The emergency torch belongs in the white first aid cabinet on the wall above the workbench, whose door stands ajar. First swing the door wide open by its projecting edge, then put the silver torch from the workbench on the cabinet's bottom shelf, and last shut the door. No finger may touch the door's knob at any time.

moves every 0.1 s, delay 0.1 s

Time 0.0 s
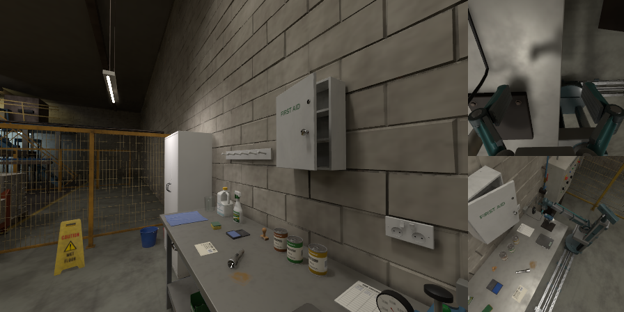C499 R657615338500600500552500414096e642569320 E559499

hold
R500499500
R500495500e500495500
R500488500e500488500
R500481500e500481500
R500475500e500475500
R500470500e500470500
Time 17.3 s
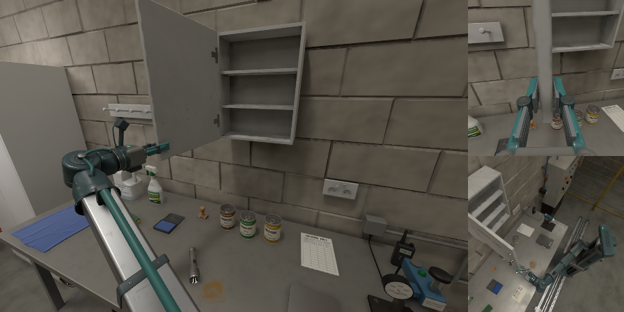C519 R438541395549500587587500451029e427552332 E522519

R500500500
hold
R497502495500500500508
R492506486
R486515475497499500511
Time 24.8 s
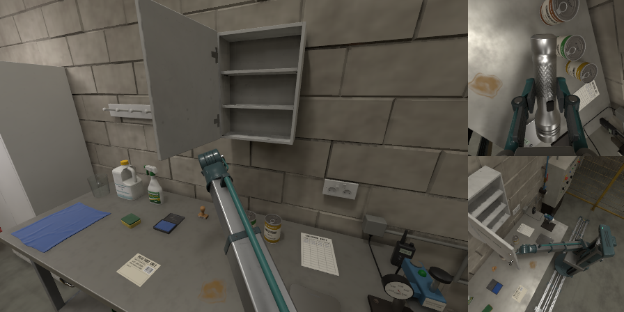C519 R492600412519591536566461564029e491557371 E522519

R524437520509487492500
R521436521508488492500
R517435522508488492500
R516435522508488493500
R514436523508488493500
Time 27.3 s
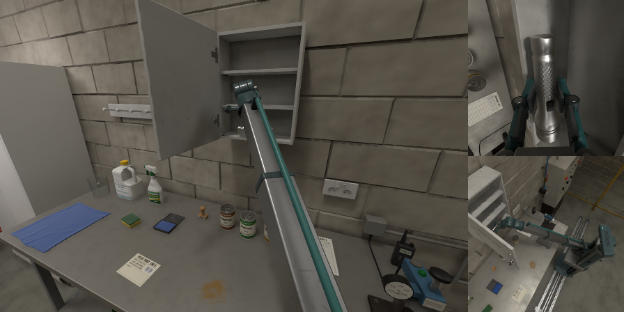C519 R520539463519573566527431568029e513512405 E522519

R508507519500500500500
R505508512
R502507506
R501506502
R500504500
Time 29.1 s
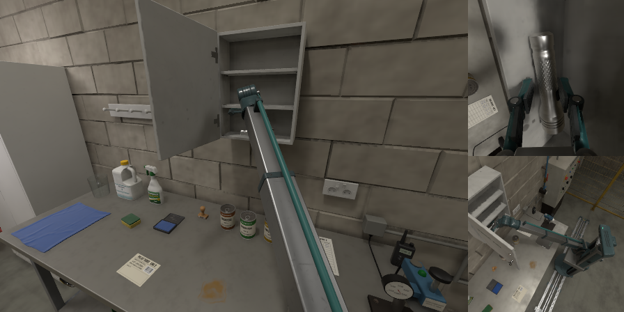C519 R522542469519572566527431568037e515514410 E522519

R493484480
R489482470
R484485457
R478490446500500500497
R474494440500501499500
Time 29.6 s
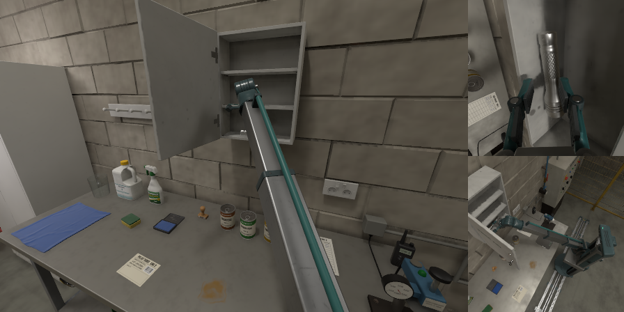C519 R518536458519572566527431567037e511509398 E522519

R470497438501502498494
R466499441503504496500
R463501442505505495496
R460502444506506494500
R459502445507507493495
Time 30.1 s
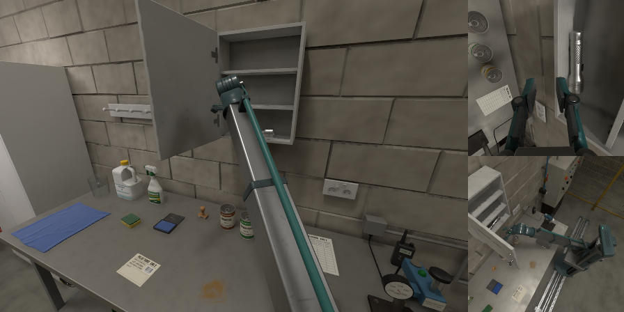C519 R505535432525569568526427563027e495512373 E522519

R458502445507508493500
R458502446507508493495
R458503446507508493500
R458503446508508492495
R458503446508508492500
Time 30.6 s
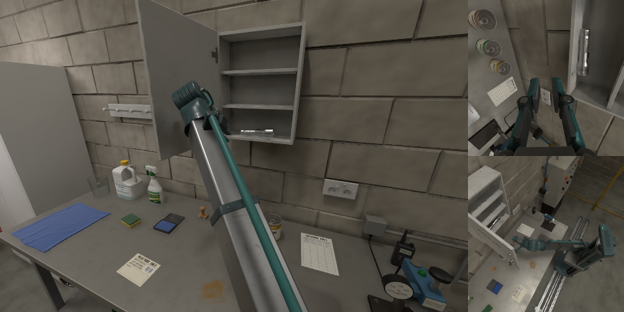C519 R489536411538559571525419554018e477518354 E522519

R457503446508508492496
R457503446508507492500
R457503447507508492500
R454503449507508492500
R450502454508508492491
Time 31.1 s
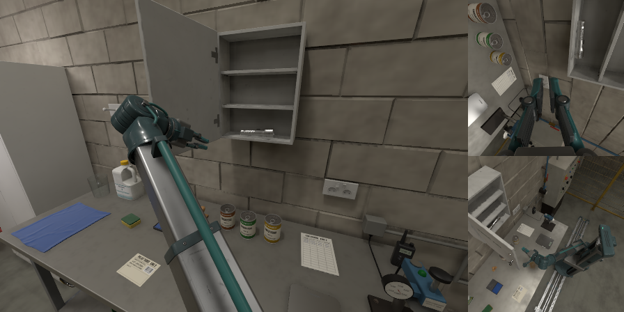C519 R470537386554544572520410540009e451528329 E522519

R445502463508508492500
R440502473509509492500
R436502489508509492500
R434501504508508492500
R435500517507507493500
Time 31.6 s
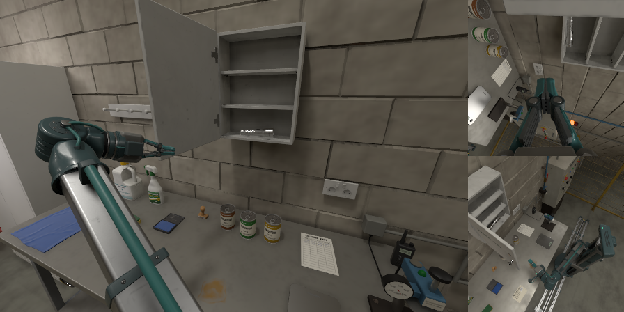C519 R446538374566528569513404526000e422536323 E522519

R439500528506506494500
R450499541505506495500
R465499551504505495500
R486499554503503497500
R503499551502501498500
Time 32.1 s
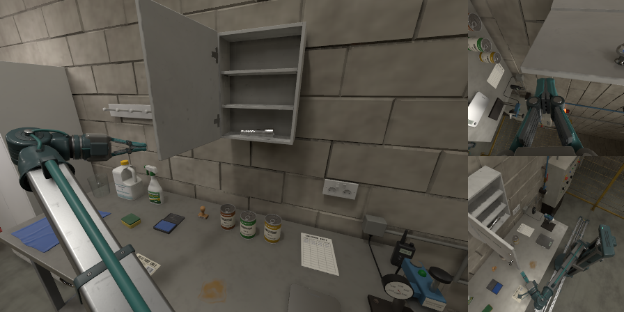C519 R424538388575517565507402517000e399539341 E522519

R513499541
R515499532
R510500519
R505500509
hold
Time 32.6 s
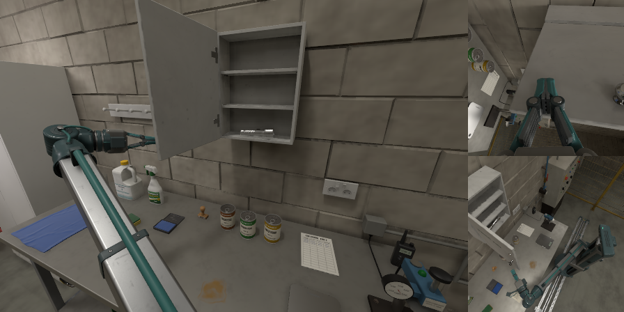C519 R428537403575515564506401516000e403540352 E522519

hold
R507500496500501500500
R516501492
R526501485500500500500
R534500481501498500500
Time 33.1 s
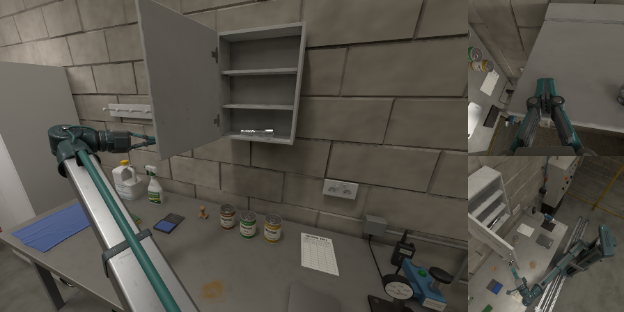C519 R432538401575515564506401516000e407540350 E522519

R544500477501497500500
R552500476501497500500
R559500477500496501500
R562500479500496501500
R564500483500496500500
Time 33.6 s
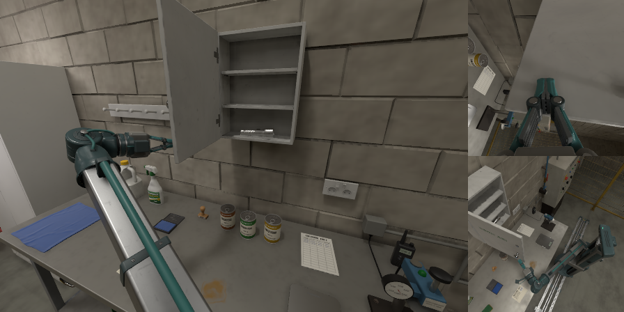C519 R454538392572515568506401515000e429541338 E522519

R565500487501496500500
R566500492501496500500
R566500496501496501500
R566500501501496501500
R566500505500496500500
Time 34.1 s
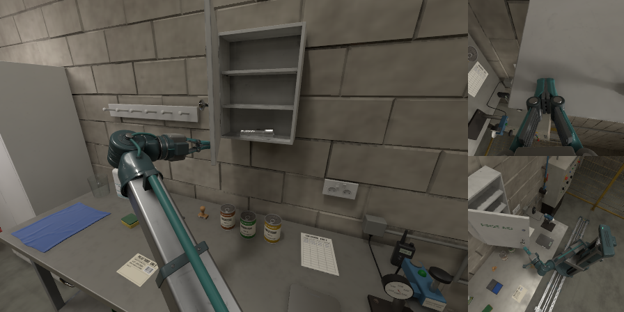C519 R479538389568515572506401515000e452543333 E522519

R565500510500496500500
R565500514500496500500
R563500519501496501500
R562500523501496501500
R560500528501496501500
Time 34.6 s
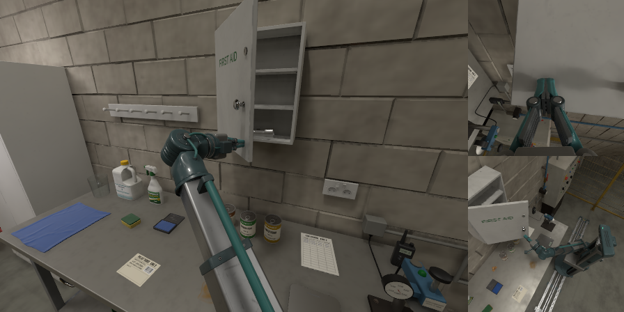C519 R506538394563515576506401515000e478544334 E522519

R558500532501496500500
R555500536501496500500
R553500540500496500500
R550500544500496501500
R547500547500496501500
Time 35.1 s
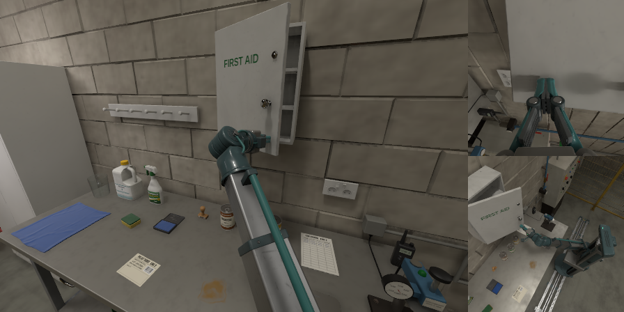C519 R531537411558515580506401514000e506544346 E522519

R541501546501496501500
R534500544501496500500
R527500539
R521500534500498500500
R515500526500498500500
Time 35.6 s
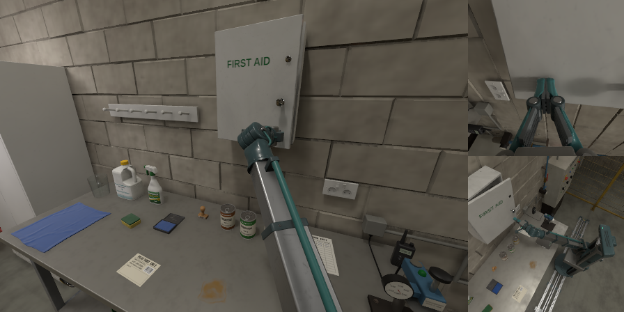C519 R546538429554515583506401514000e519543361 E522519

R510500518
R505500510
hold
hold
hold
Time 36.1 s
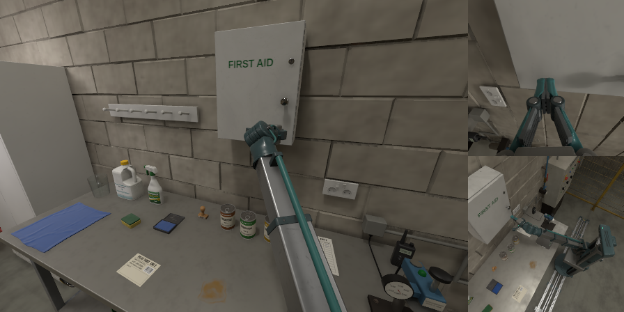C519 R548538434553515584505401514000e522543366 E522519

hold
R495500488500500500510
R490502475500500500527
R484506459
R480511449500500500540
R478515446500500500540
R478516447500500500540
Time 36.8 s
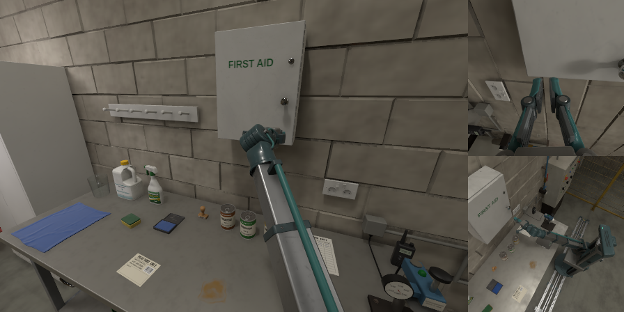C519 R543540420553515584505401514023e517547350 E522519

R482514454500500500538
R486512464
R492507478
R496504489
hold
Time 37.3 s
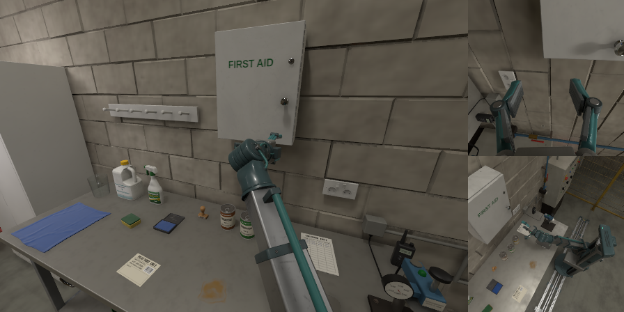C519 R537545404553514584505401514067e513551337 E522519

hold
hold
hold
hold
hold
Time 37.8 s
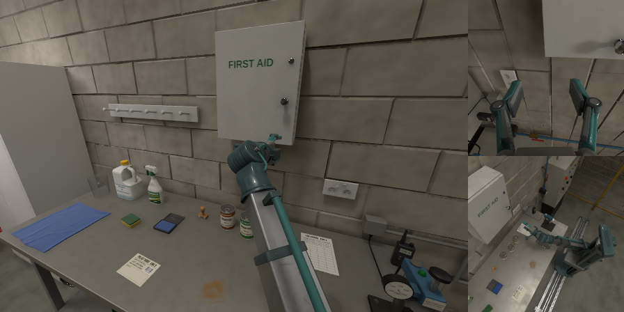C519 R536545403553515584505401514067e513552337 E522519

hold
hold
hold
hold
hold
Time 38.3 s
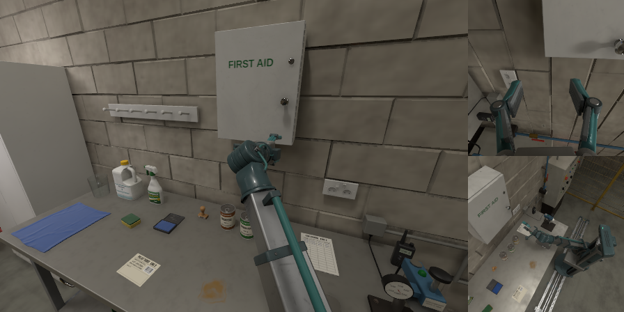C519 R536545403553515584505401514067e513552337 E522519

done
